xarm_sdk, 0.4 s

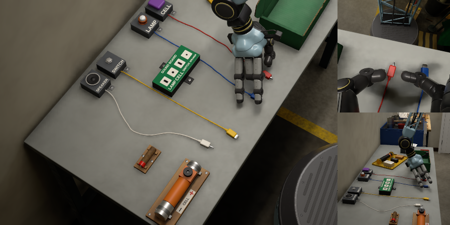R 482 -56 31, -50 6 -86, 3 100 6, 29, tips 0 -27 158, 30 125 157, 0 25 160, -30 124 157. Camera 338 886 1456, 22 -43 -88, -91 -41 -3
arm.set_servo_cartesian([481.9, -56.3, 31.5, 176.2, -30.1, -179.6])
arm.set_gripper_position(163)
arm.move_thumb(0.0, -27.5, 158.2)
arm.move_index(30.3, 124.6, 157.2)
arm.move_middle(0.0, 25.1, 159.6)
arm.move_ring(-30.3, 124.5, 157.1)

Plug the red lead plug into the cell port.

arm.set_servo_cartesian([479.2, -57.2, 20.6, 176.2, -30.1, -179.6])
arm.set_gripper_position(162)
arm.move_thumb(0.0, -27.1, 158.1)
arm.move_index(30.3, 125.1, 156.7)
arm.move_middle(0.0, 24.9, 159.8)
arm.move_ring(-30.3, 124.6, 157.0)
